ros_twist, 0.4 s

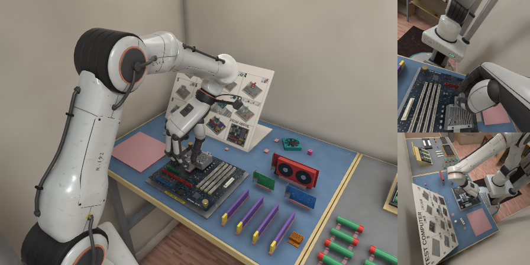R 469 189 75, 0 -1 -100, -99 16 0, 12, tips 21 50 177, 34 82 178, 8 84 178, -14 59 80, -31 59 72. Base. Camera 65 -424 667, 49 67 -56, 79 -61 -4

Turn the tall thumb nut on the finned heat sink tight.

twist: {linear: {x: 0.001, y: 0.004, z: 0.007}, angular: {x: 0.00, y: 0.01, z: 1.48}}
gripper: {position: 0.021}
thumb: {thumb_x: 0.000, thumb_y: -0.014, thumb_z: 0.001}
index: {index_x: 0.000, index_y: 0.012, index_z: 0.000}
middle: {middle_x: 0.000, middle_y: 0.014, middle_z: 0.000}
ring: {ring_x: 0.000, ring_y: 0.000, ring_z: 0.000}
little: {little_x: 0.000, little_y: 0.000, little_z: 0.000}
cmd_vel: {linear: {x: 0.000, y: 0.000}, angular: {z: 0.000}}
